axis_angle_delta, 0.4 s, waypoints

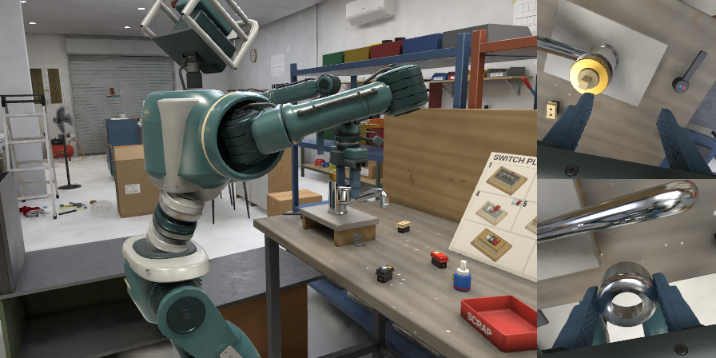R 401 -126 976, 0 0 -100, -9 -100 0, 54. L 490 71 1057, 0 0 -100, -7 100 0, 66. Base. Camera -336 -986 1232, 49 85 -19, 87 -50 -3

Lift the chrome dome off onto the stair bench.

right position: -3.1 -5.2 -9.4; rotation: -0.02 0.14 0.99 0.5; gripper: 4.4
left position: -0.4 -4.5 -1.6; rotation: 0.00 0.00 -1.00 42.2
base: 0.0 0.0 0.0
